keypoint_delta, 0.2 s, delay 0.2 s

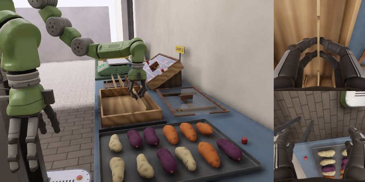R -244 253 395, 0 100 0, -8 0 100, 126, tips 18 -74 147, 18 74 147, -18 74 147, -18 -74 147. L -11 333 946, -4 100 0, 98 4 19, 0, tips 18 5 146, 18 -8 146, -18 -7 146, -18 5 145. Base. Camera 398, -1 31 95, 100 4 0

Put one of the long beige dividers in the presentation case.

R500500500500500500500500500i500500500m500500500r500500500 L500512501499500500499500500t500463470i500550451m500549452r500454459 B500500500
